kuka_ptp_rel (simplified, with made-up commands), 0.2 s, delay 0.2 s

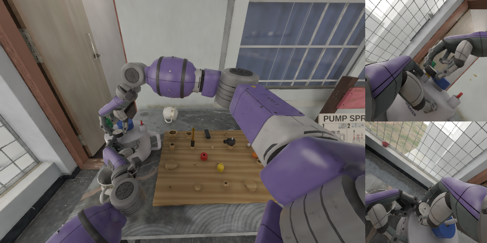R joints 137 51 -95 88 102 -59 -9, 613 -188 177, -1 -1 -100, 72 70 -1, 30, tips 15 25 124, 24 70 125, 7 70 125, -10 41 59. L joints 86 2 -80 91 -38 -66 160, 594 -201 132, 61 -79 -13, -79 -58 -20, 42, tips 15 -8 125, 15 -86 125, 6 -44 74, -10 -40 66. Torso joints 287. Base. Head -48 31. Camera 182 -67 442, 58 -64 -51, -74 -67 0

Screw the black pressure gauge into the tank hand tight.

R: PTP_REL {A1 2.66, A2 -2.71, A3 -3.20, A4 3.67, A5 -10.88, A6 -7.25, A7 26.57}
R: GRIP(15.3)
R: SET_thumb({thumb_x 1.0, thumb_y -1.0, thumb_z 1.0})
R: SET_middle({middle_x -0.5, middle_y 0.3, middle_z 0.9})
R: SET_ring({ring_x 0.0, ring_y 0.8, ring_z -1.6})
L: PTP_REL {A1 -0.08, A2 -0.02, A3 -0.06, A4 -0.11, A5 -0.09, A6 0.04, A7 0.11}
L: GRIP(40.3)
SET_torso({t1 0.8})
